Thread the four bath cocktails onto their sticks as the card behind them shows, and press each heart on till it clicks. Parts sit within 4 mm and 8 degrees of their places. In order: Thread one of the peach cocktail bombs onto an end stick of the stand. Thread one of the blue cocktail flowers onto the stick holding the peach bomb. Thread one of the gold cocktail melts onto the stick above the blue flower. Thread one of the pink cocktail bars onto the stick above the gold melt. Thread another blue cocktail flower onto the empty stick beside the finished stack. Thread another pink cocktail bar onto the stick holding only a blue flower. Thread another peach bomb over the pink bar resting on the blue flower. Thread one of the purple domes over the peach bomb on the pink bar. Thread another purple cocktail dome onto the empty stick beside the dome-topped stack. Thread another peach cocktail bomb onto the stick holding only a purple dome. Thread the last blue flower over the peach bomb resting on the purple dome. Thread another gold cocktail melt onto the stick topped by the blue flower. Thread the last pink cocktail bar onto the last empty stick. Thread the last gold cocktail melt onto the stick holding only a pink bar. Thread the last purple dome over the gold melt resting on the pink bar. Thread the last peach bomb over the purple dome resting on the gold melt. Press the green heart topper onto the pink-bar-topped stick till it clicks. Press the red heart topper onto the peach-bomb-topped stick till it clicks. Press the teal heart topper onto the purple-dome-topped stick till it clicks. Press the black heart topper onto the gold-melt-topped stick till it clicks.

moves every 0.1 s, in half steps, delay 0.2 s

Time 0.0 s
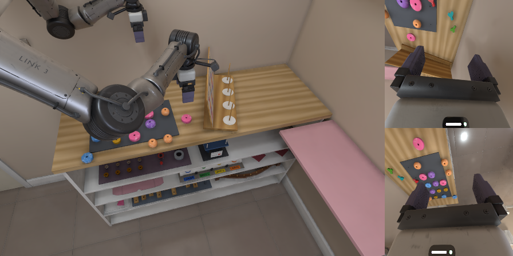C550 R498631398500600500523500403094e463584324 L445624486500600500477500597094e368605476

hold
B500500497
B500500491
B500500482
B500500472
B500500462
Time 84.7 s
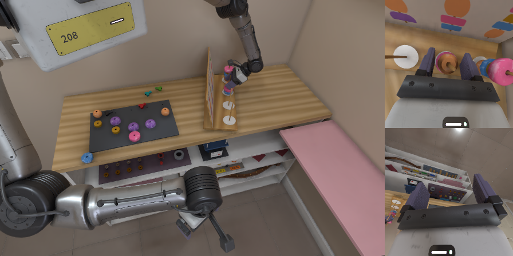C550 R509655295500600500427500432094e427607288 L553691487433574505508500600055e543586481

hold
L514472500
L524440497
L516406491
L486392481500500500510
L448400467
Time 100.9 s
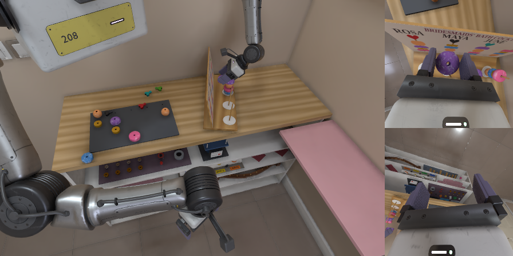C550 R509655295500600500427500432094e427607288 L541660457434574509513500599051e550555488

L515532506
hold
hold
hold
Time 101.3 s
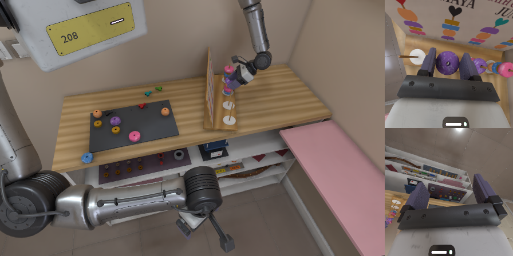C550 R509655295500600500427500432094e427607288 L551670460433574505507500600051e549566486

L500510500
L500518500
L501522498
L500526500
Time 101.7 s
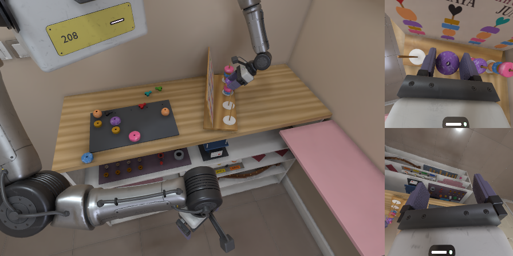C550 R509655295500600500427500432094e427607288 L551671460433574505508500600051e549567485

L500546500
L500568500
L498580499
L498580499
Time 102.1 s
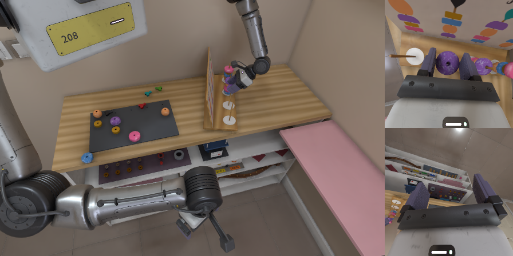C550 R509655295500600500427500432094e427607288 L552677460433574505508500600051e548574483

L500578500
L500576500
L500554500
L500530500499500497513
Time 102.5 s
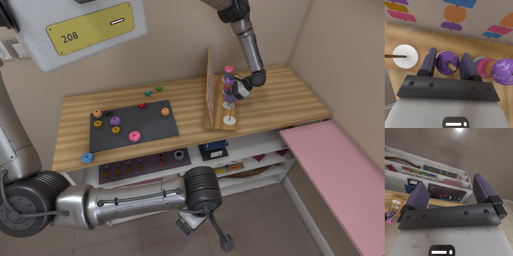C550 R509655295500600500427500432094e427607288 L551694460433574505508500600051e544591476

L500512500
hold
hold
hold
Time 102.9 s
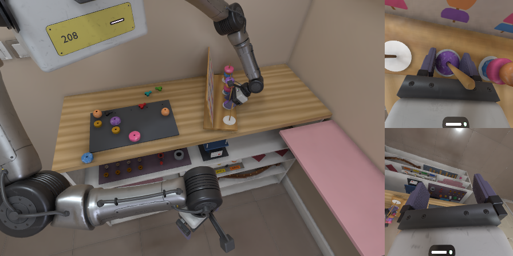C550 R509655295500600500427500432094e427607288 L551702460433574505507500600051e541598471

hold
hold
hold
L513474499
L523446499e526450522
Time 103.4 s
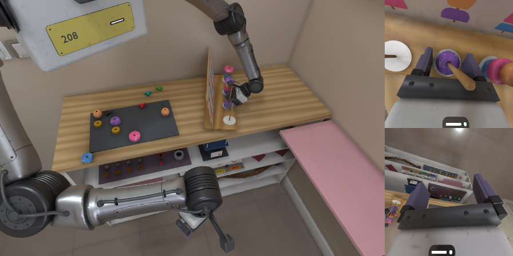C550 R509655295500600500427500432094e427607288 L551702460434575505507500600064e541598471

L514414497500502500500
L487396494500504500492
L458388493502506501500
L440390493501508503500
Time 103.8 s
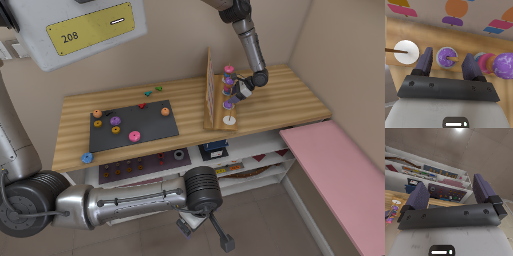C550 R509655295500600500427500432094e427607288 L554689459434575506509500600064e545588476

L423400489499508502500
L410408487499510502500
L403414487499510502500
L398424486499510502500
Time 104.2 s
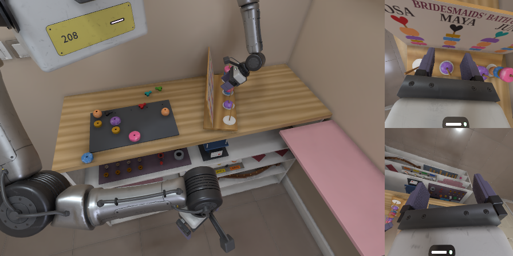C550 R509655295500600500427500432094e427607288 L540667457434575510514500599056e549564486

L388450487499512502500
L380484484501514503500
L379520483501512503500
L383548483500512500500
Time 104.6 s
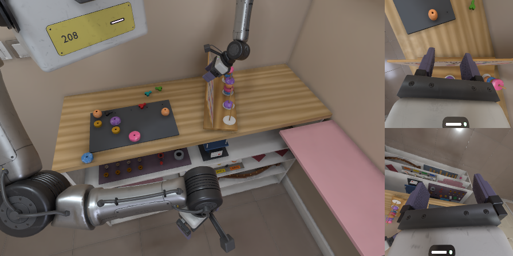C550 R509655295500600500427500432094e427607288 L518653455435575515523500597056e550548489

L391566486500512500500
L396574485500512500500
L401578486500512500500
L404580488500510500500
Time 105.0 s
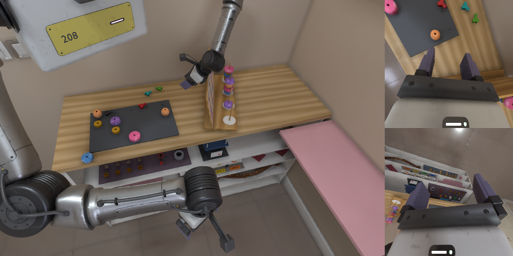C550 R509655295500600500427500432094e427607288 L494664451437574522532500595056e546564489

L411580488500510500500e451602479
L422578490500510500500
L446568490498506499500
L466552496
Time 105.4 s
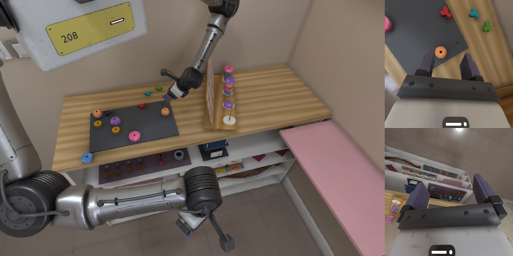C550 R509655295500600500427500432094e427607288 L474681449438574527539500592056e536588486

L487528501500502500500
L497508501
hold
hold
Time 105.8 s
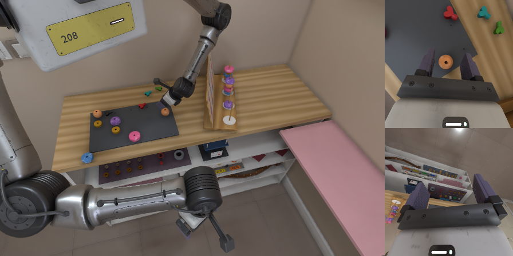C550 R509655295500600500427500432094e427607288 L467691448439574528542500591056e529599483

hold
hold
L502508501500514500500
L503518502500526500500
L500530500500524500500
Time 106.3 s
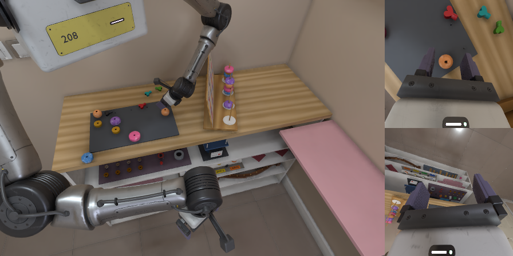C550 R509655295500600500427500432094e427607288 L468690448439574529542500591056e529599483

L502538501500518500500
L501546503
L500550500
L500540500
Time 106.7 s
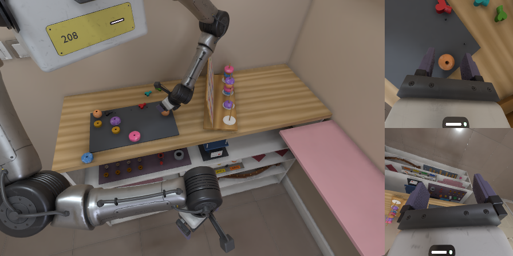C550 R509655295500600500427500432094e427607288 L468697448445574538556500583056e527604479

L500526500
hold
L501504498
hold
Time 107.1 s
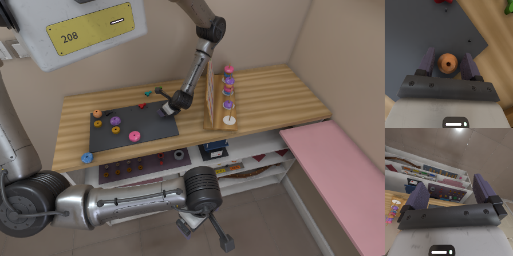C550 R509655295500600500427500432094e427607288 L468705448445574538556500583056e524609476

L500500500500500500483
hold
hold
hold
hold
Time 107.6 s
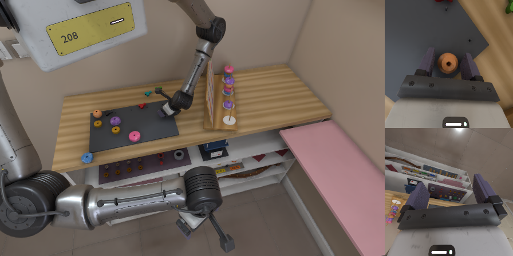C550 R509655295500600500427500432094e427607288 L468705448445574538556500583056e524609475

hold
hold
hold
L503472499
L507440500
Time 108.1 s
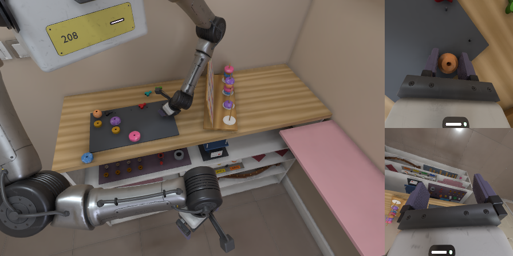C550 R509655295500600500427500432094e427607288 L468705448445574538556500583042e524609475

L525414505500496500500
L545400509500492500500
L562394508500488500500
L571396510500486500500
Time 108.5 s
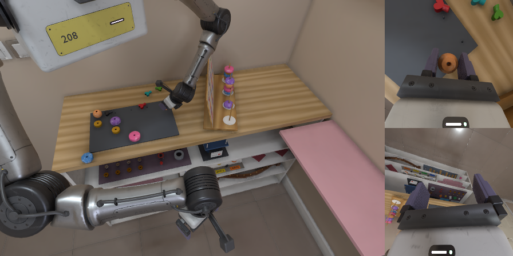C550 R508655295500600500427500432094e427607288 L471691449444574537555500584042e529603480

L580402511500486500500
L586406513500484500500
L593412513502482501500
L599418514502482501500
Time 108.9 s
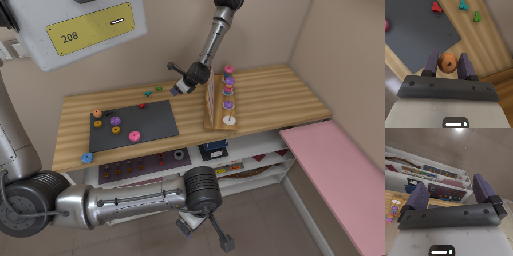C550 R509655295500600500427500432094e427607288 L487670451441575531547500588042e541581487

L604430515500482500500
L611444515499480502500
L618468515499478502500
L622494516500478500500
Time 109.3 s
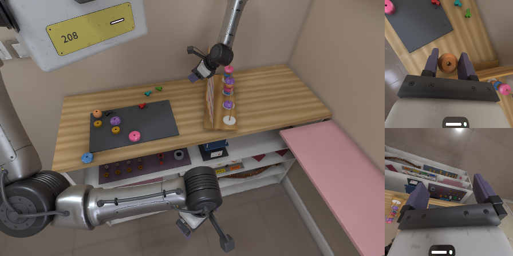C550 R509655295500600500427500432094e427607288 L508654454438575523535500594042e549555489

L620524516500478500500
L614548515500480500500
L602558514500482500500
L590560513501484498500
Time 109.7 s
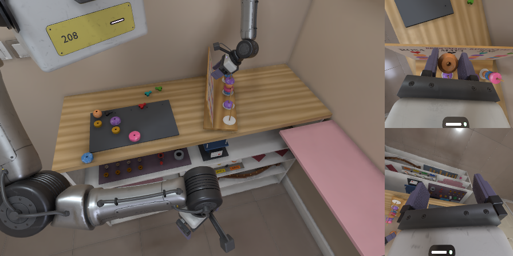C550 R509655295500600500427500432094e427607288 L533654458434574513519500598042e550547489

L566556509501488498500
L538548504501492498500
L515530503
L503512502
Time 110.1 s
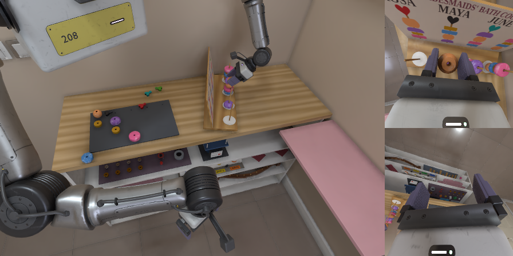C550 R509655295500600500427500432094e427607288 L550666460433574505508500600042e550560487

hold
hold
L500510500
L500518500
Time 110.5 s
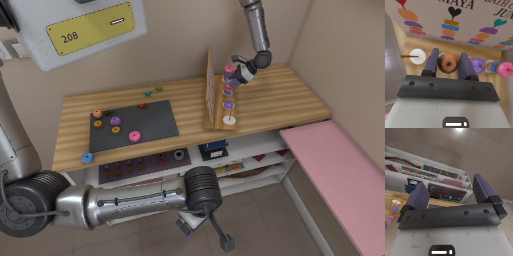C550 R509655295500600500427500432094e427607288 L551668460433574505507500600042e549565486

L499524497
L501526498
L502538501
L500554500
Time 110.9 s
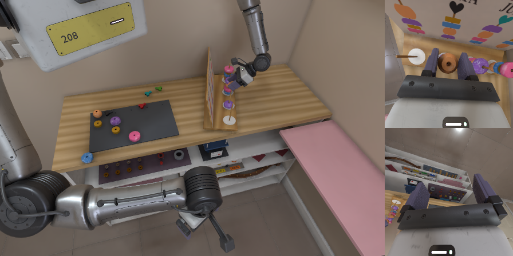C550 R509655295500600500427500432094e427607288 L551672460433574505507500600042e549568485

L498562499e494558474
L500564500
L501562498
L498560499
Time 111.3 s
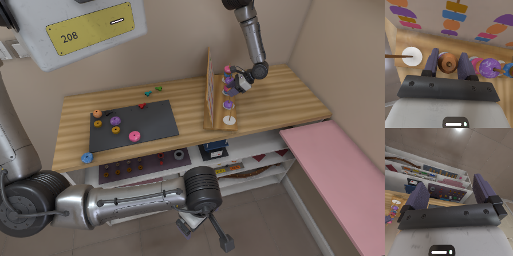C550 R509655295500600500427500432094e427607288 L551684460433574505507500600042e547578481

L500544500
L500526500500500500513
L500512500
L500504500
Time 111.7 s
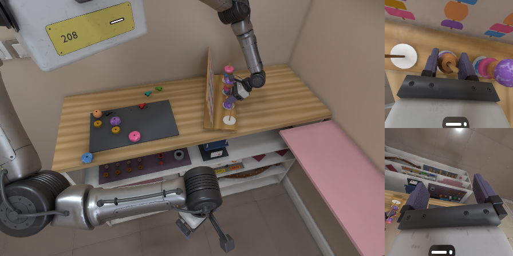C550 R509655295500600500427500432094e427607288 L551694460433574505507500600042e545589476

hold
hold
hold
hold
L513474499
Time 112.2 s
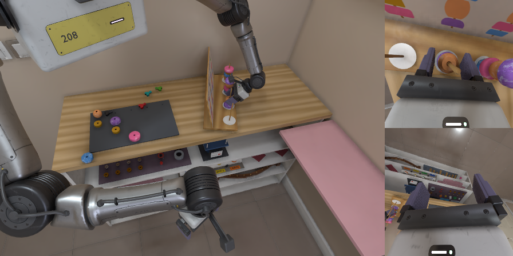C550 R509655295500600500427500432094e427607288 L551695460433574505507500600055e544591475

L524442497
L516410491
L491394484500496500500
L458394473500492500500
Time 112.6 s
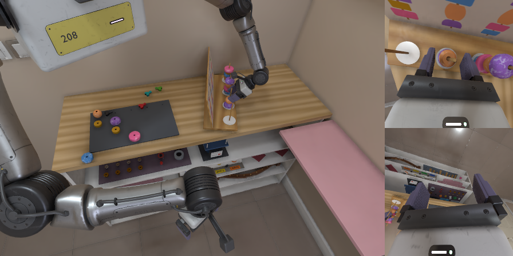C550 R509655295500600500427500432094e427607288 L555687459434575505508500600055e546586477

L432402465499490502508
L410418455499490502500
L397432452499488502500
L391440447499486502500
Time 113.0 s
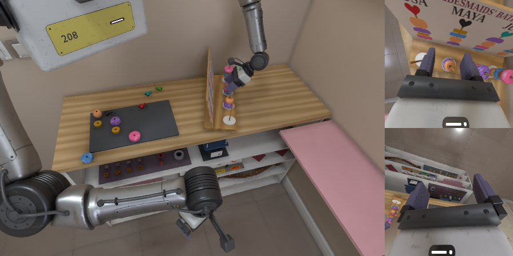C550 R509655295500600500427500432094e427607288 L545666453434575502503500600055e549564486

L388446448499486502500
L387468445499486502500
L383492444499486502500
L380516442499486502500
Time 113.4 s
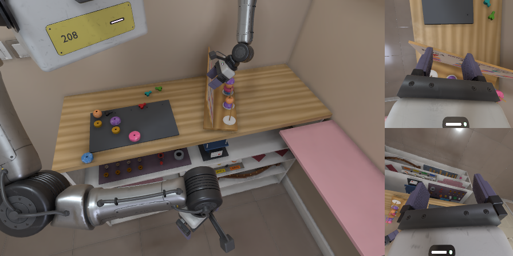C550 R509655295500600500427500432094e427607288 L522654443434575496494500600063e550551488

L382528442499486502500
L384534443499486502500
L385534445500486500500e475598488
L386534444500486500500
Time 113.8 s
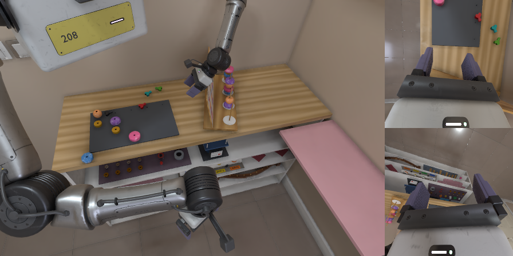C550 R509655295500600500427500432094e427607288 L497657430434574489484500599063e548561488

L389532443500486500500
L386532447500486500500
L385534445500486500500
L387534445500486500500
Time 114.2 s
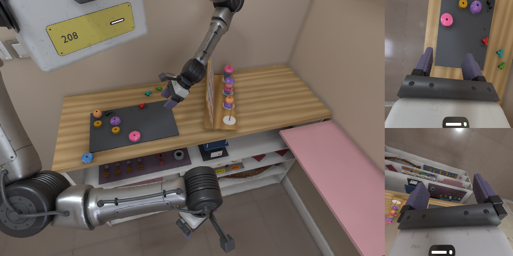C550 R509655295500600500427500432094e427607288 L473665419435574482474500597063e540583486

L387534445500486500500
L389534446500486500500
L387534445501488498500
L387534445501488498500
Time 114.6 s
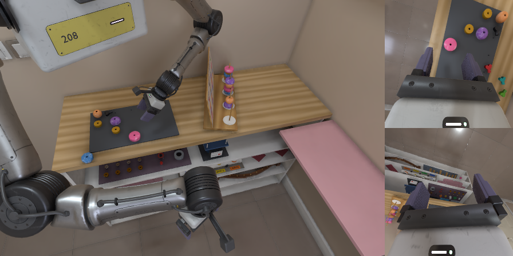C550 R509655295500600500427500432094e427607288 L449672407437574476464500593063e521605483

L387534445500486500500e379556468
L386534447500486500500e381544465
L387532445500486500500e379534461
L386532447500488500500e376524459
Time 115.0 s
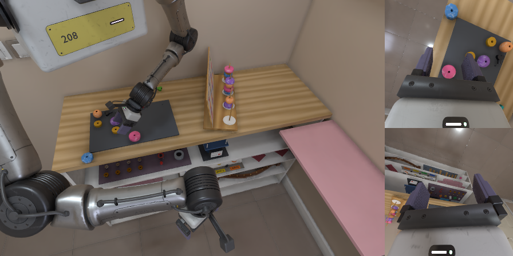C550 R509655295500600500427500432094e427607288 L424679395440574470455500589063e495620477

L389532446498488499500e378516455
L394532449498488499500e386508451
L403532453500488500500e397502452
L427532465500490500500e426500456
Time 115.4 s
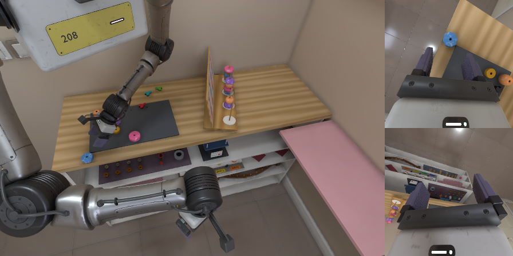C550 R509655295500600500427500432094e427607288 L400687383443574464447500585063e469626468

L454532478500494500500
L480522491
hold
hold
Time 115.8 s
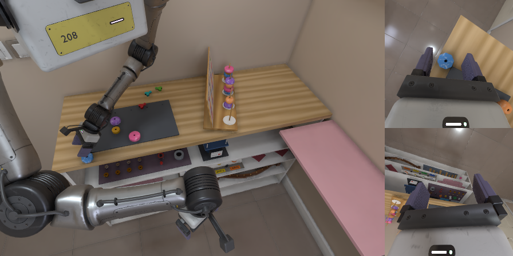C550 R509655295500600500427500432094e427607288 L386693376445574461442500582063e453626458

hold
hold
L503526499
L503550499
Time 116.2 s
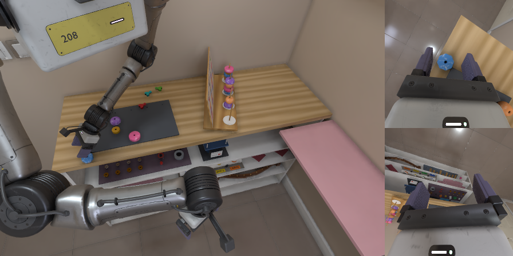C550 R509655295500600500427500432094e427607288 L386694376445574461442500582063e452627457

L504560498
L500554500
L502540501
L501524503
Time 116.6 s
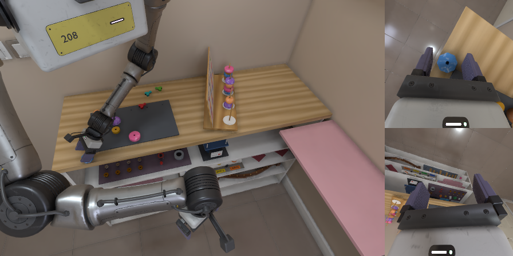C550 R509655295500600500427500432094e427607288 L387704376445574461442500582063e453628453

L500510500
hold
hold
L500500500500498500483
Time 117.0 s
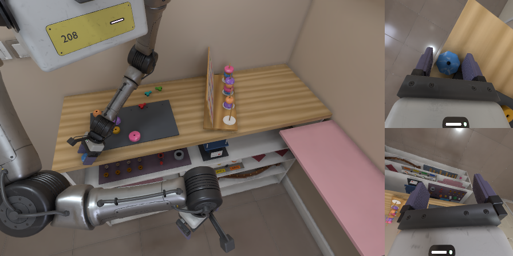C550 R509655295500600500427500432094e427607288 L387708376445574461442500582063e453629449

hold
hold
hold
hold
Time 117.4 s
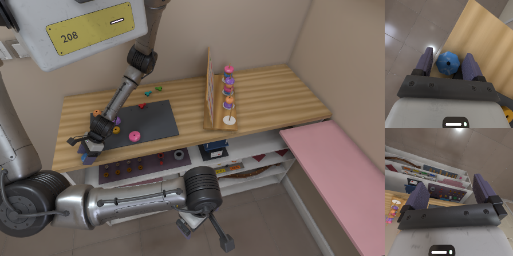C550 R509655295500600500427500432094e427607288 L387708376446574461441500581063e453629449

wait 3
L500500500500500500496
hold
hold
L503472502500502500500e508498517
L513444506e517494538
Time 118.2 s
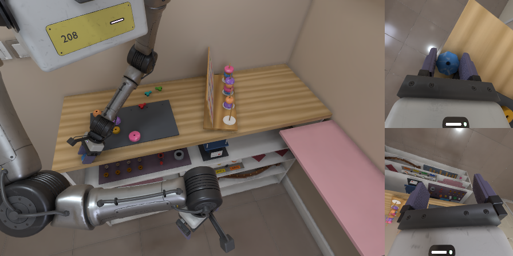C550 R509655295500600500427500432094e427607288 L387708376446574461441500581049e453629449

L546436524500508500500
L580444542500512500500
L605452552500516500500
L608456554500516500500e624492553
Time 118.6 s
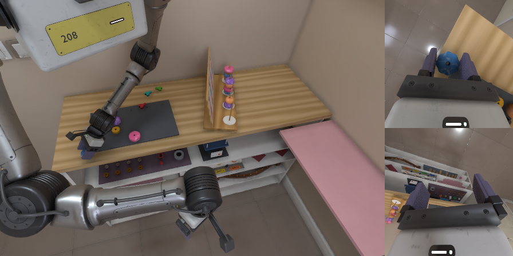C550 R508655295500600500427500432094e427607288 L390699378445574462444500583049e457628456

L610458556500518500500e629484545
L611458557500518500500e630474540
L611458557500518500500e629464535
L611460557500516500500e627456531
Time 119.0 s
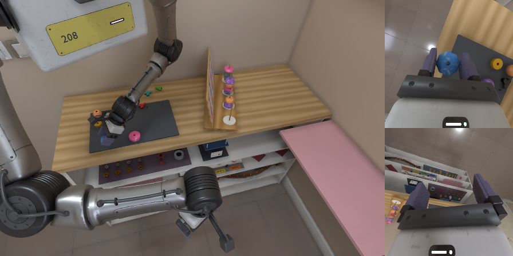C550 R509655295500600500427500432094e427607288 L413689390441575469454500589049e482626468

L611460557500516500500
L611460557502518501500
L611458557502518501500
L613458555500518500500
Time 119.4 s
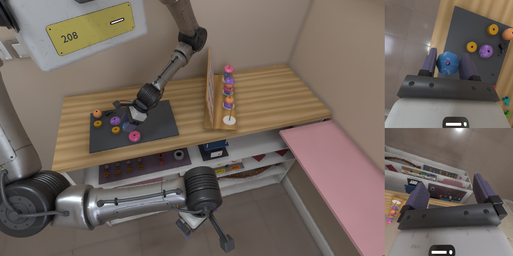C550 R509655295500600500427500432094e427607288 L436680402438575476465500594049e508617476

L611458557499516502500
L610460556499516502500
L610460556500516500500
L611460554500518500500
